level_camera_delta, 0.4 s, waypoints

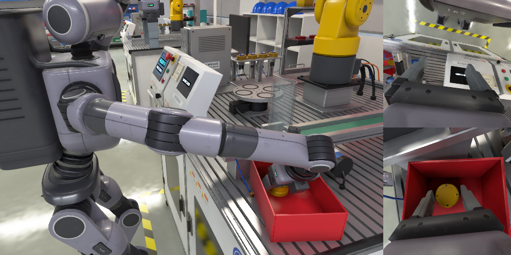R 213 442 586, -11 80 60, 98 0 18, 64. L -132 114 904, 0 100 0, -29 0 96, 94. Camera 468, -1 42 91, 100 3 0

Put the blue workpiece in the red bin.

R495439505497499499499 L500500500
